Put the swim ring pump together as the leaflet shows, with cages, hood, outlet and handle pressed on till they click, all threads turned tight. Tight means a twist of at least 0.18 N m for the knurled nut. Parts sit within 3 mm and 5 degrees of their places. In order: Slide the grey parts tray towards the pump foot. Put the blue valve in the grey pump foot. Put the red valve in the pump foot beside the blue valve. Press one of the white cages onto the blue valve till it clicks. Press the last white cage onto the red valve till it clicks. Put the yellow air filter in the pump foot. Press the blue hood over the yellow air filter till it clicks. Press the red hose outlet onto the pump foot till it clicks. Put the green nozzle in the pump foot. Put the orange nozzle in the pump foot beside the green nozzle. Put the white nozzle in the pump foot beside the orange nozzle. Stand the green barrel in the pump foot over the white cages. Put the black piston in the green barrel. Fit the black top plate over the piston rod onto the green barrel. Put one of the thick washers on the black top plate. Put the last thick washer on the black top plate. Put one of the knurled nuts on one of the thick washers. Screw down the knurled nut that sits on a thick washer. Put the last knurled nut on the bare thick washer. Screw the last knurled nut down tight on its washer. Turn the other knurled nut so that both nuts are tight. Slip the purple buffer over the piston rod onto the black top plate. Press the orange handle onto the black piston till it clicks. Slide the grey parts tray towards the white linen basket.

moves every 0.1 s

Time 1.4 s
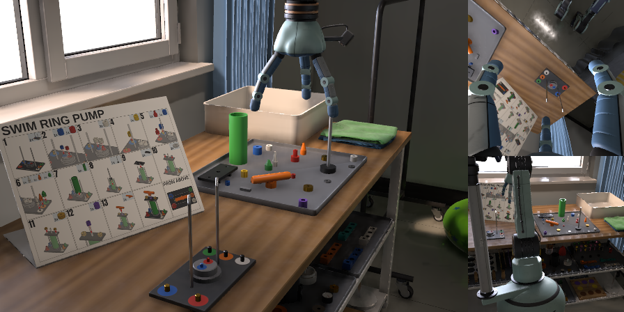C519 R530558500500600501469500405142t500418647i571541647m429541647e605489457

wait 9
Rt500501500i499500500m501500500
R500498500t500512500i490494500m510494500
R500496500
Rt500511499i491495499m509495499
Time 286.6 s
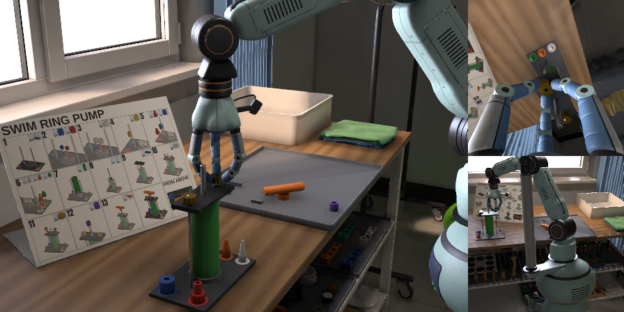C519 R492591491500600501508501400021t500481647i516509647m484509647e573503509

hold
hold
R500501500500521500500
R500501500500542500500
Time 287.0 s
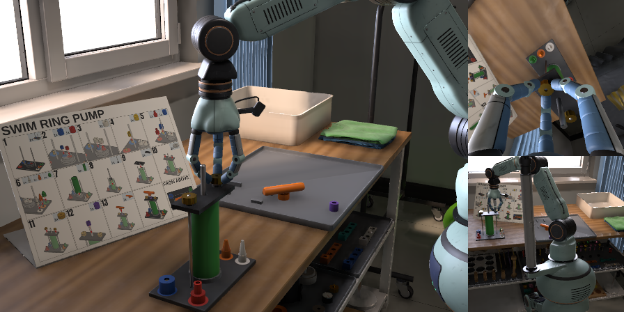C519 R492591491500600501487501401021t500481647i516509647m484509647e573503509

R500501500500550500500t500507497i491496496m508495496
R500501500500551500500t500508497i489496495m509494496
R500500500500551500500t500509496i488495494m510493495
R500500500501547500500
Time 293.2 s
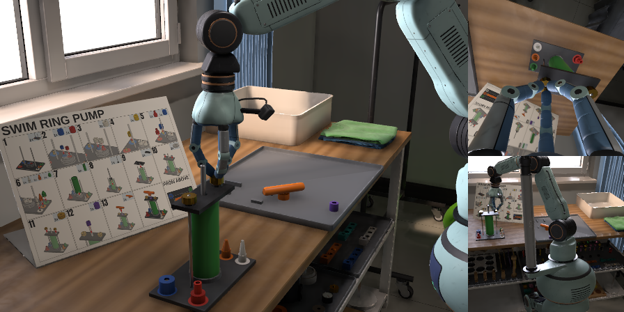C519 R492588491497600496424495435007t500487647i510505647m490506646e575501510

R499505500499556497500i502506502
R500505500499555497500i503506502m495499502
R500505500499555498500
R500505500500555498500
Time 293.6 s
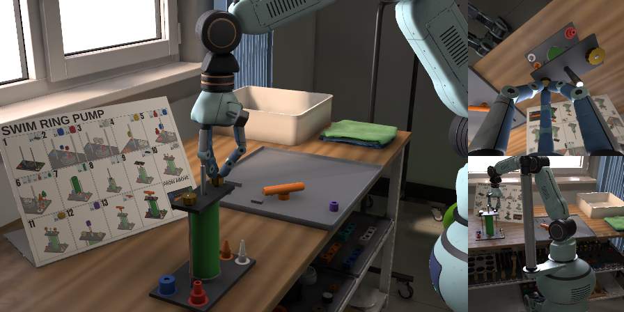C519 R492588491497600496401498512007t500487647i510506647m491505646e575501510

R500505500499556497500m494500502
R500505501499555497500
R500505501499556497500i504505502m494501502
R500505500499556498500
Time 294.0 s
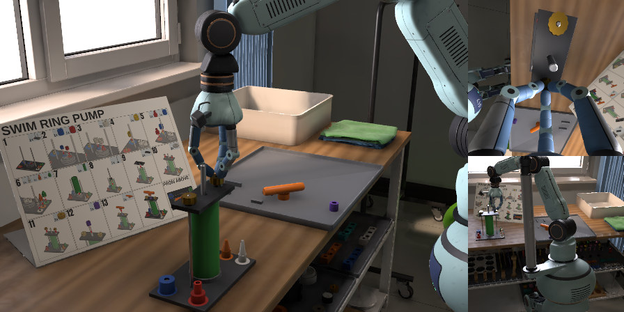C519 R492588491498600497434501575008t500487647i510507647m490505646e575501510

R501505500499555498500i504504502m494501502
R501505500499555497500i505504502m494501503
R501505501499556497500m493501503
R501505501499555497500m493502503
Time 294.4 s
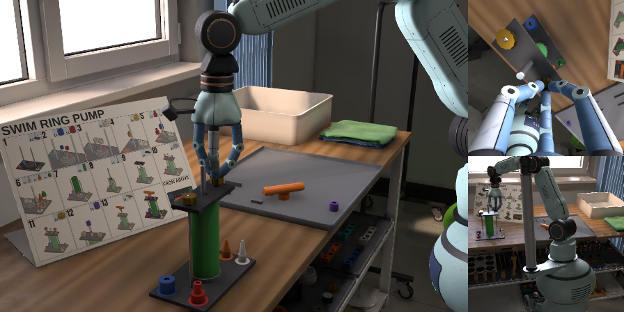C519 R492588491498600497520504598008t500487647i510507646m490505646e575501510

R501505500499556497500
R500504500499555498500
R501504500499552498500i505504503
R501500499499533498500
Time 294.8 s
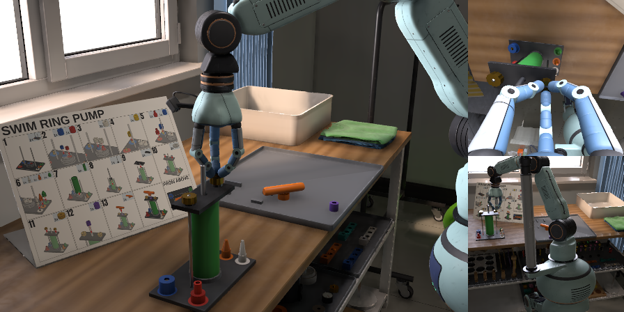C519 R492588491497600496585504553008t500487647i510506646m490505646e575501510

R501496499500509499500
R500497500501479501500i504504503m495502503
R500498500501457502500i499499500m502500500
R500499500501448502500i497497498m505499498
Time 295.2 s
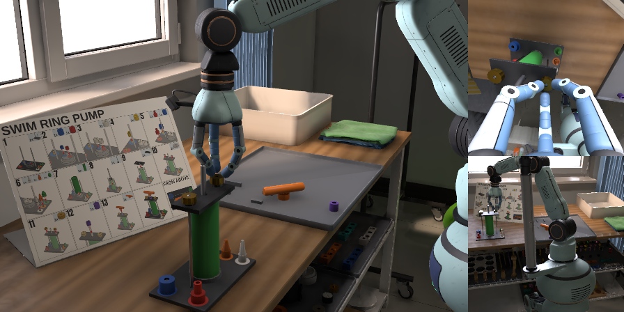C519 R492587491498600497570504571017t500487647i515510649m483508649e575501510

R500500500501445502500i496496498
R500500500501445502500m504499498
R500500500501445501500
R500500501501445501500
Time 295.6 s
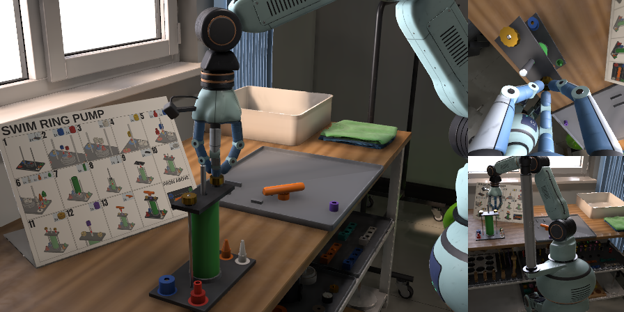C519 R492587491498600497495503600010t500487647i511506647m489506647e575501510

R500500501500446502500
R500500500500445502500
R500500500501445502500
R500500500501445502500
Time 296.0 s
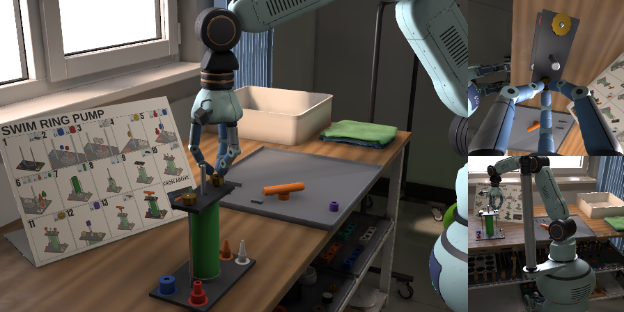C519 R492587491498600497423501564009t500487647i511506647m489506647e575501510

R500500500501446502500
R500500500501446502500
R500500500501445502500
R500500500501446502500
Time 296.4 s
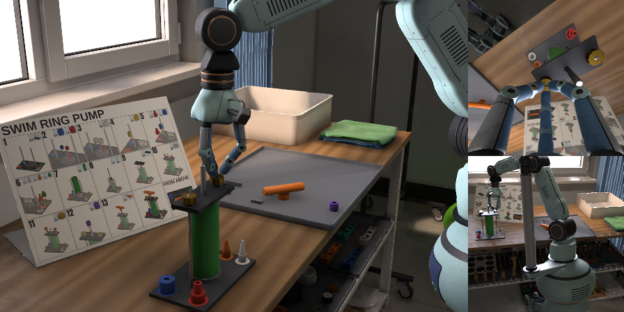C519 R492587491498600497401497487009t500487647i511506647m489506647e575501510

R500500500501445502500
R500500500501446502500
R500500500501446501500
R500500500501445501500
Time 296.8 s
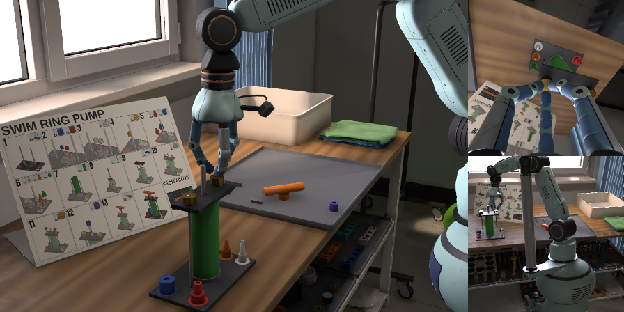C519 R492587491498600497442496419009t500487647i511506647m489506647e575501510

R500501500501444502500
R500500500501445502500
R500500500501446502500
R500500499501445502500
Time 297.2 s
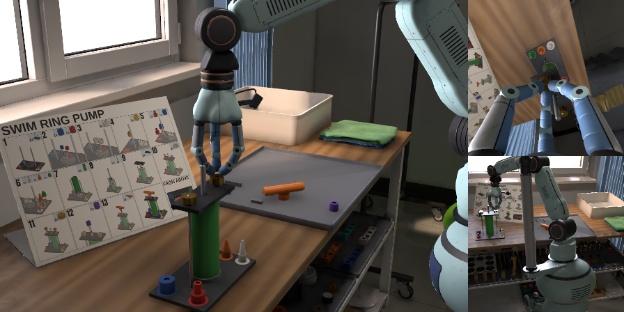C519 R492587491498600497521497402009t500487647i511506647m489506647e575501510

R500500500500445502500
R500500500500446502500
R500500500501446502500
R500500500501445503500
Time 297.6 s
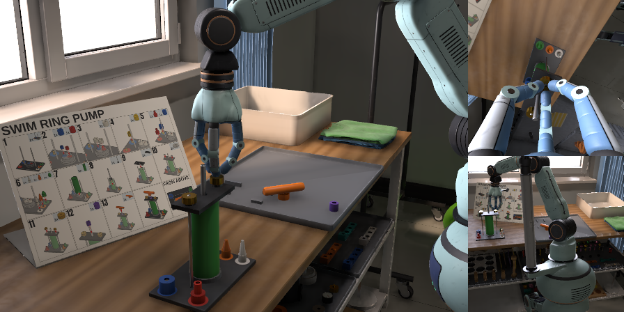C519 R492587491498600496586500449009t500487647i511506647m489506647e575501510

R500500500501448502500
R500500500501468501500
hold
R500500500500498500500
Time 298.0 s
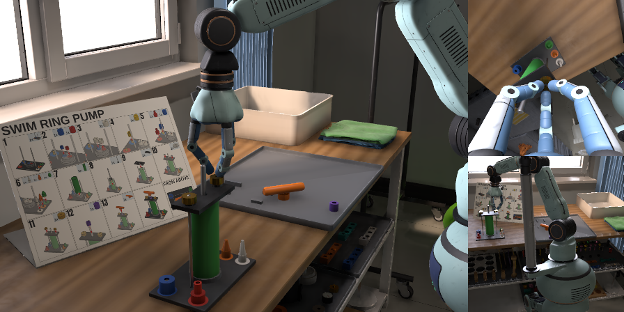C519 R492587491498600497600502496009t500487647i511506647m489506647e575501510

hold
hold
R500505500
R500509500500504500500
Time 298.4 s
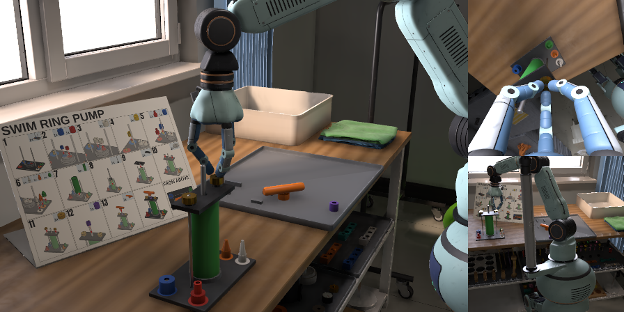C519 R492588491498600497600502497009t500487647i511506647m489506647e575501510

R500507500499523499500
R499506499499544498500
R499505499499554498500
R500505499499555498500i501503502
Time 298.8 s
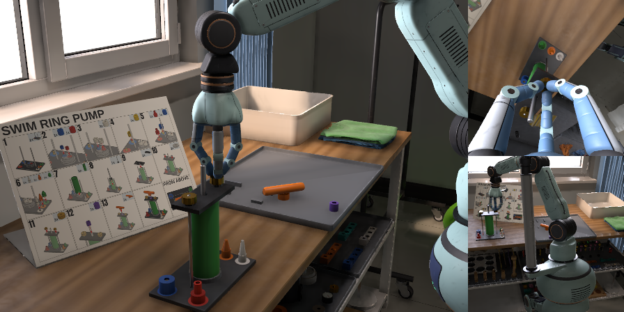C519 R492589492498600496584500445007t500487647i510503645m491507646e575501510

R500505499499555498500i501504502m498499501
R499505499499555498500i501505502
R499505499499556498500i501506502m497498501
R499505499499556498500
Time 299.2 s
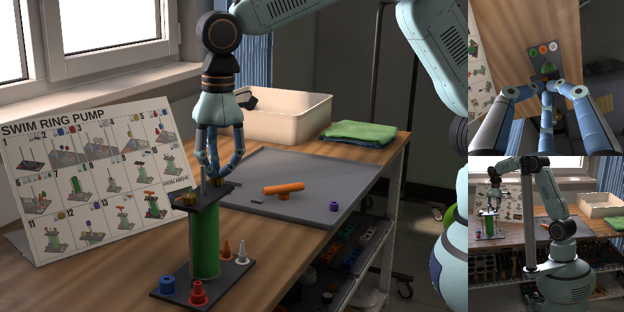C519 R492589491497600496517497401007t500488647i510503646m491507646e575501510

R499505499499555497500i501507502m496498501
R499505500499556497500
R499505500499556498500i503506503
R500505500499556498500m495498502
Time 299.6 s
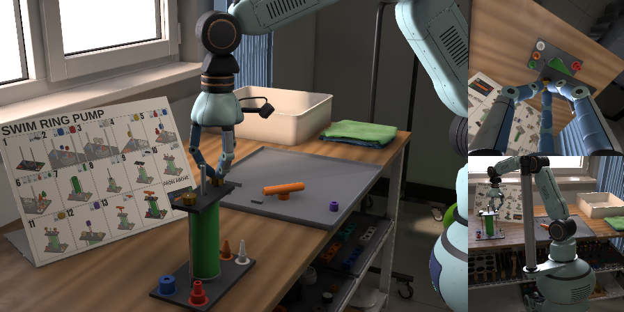C519 R492589491497600497439496421007t500488647i510505646m491507646e575501510

R500505500499555498500
R499505500499555498500m494498502
R499505500499556498500
R500505500499555497500i504506503
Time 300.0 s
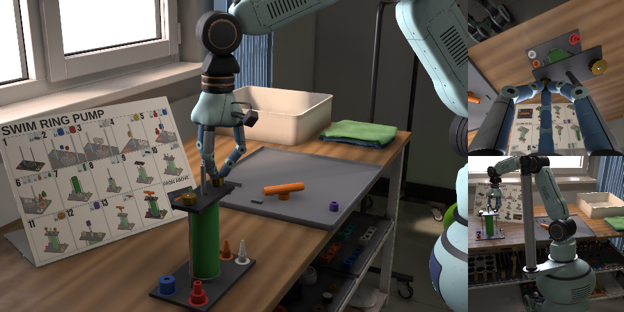C519 R492589491497600497400497492007t500487647i509506646m491506646e575501510

R500505501499555497500m493499503
R500505501499556498500i505506503
R500505500499556498500
R500505500499556497500i506506503m492500503
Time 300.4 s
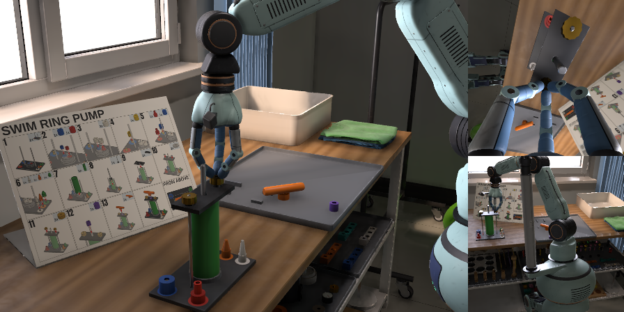C519 R492589491497600497426500567007t500487647i509506646m491505646e575501510

R500505500499556497500
R501505500499556497500i506505503m492500503
R501505500499556498500i507505503
R500505500499556498500m492500504
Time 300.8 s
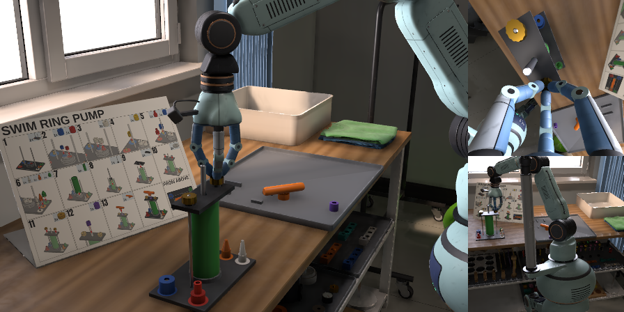C519 R492589491497600497500503600008t500487647i510507646m490505646e575501510

R500505500499555497500m492501504
R501505500499555497500m491501504
R501505500499556498500
R501504500499552498500i507504503
